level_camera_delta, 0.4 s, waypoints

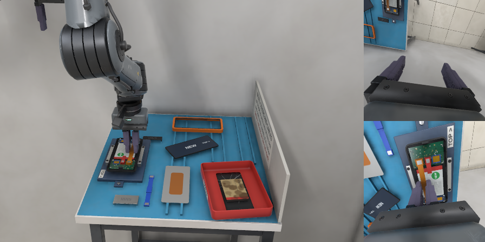R -137 614 934, 0 100 0, -100 0 4, 13. L -361 315 1139, 0 100 0, -100 0 4, 94. Base. Camera 655, 1 49 87, 100 -2 0

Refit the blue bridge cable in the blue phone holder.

R500497500500500500515 L500500500 B500500500
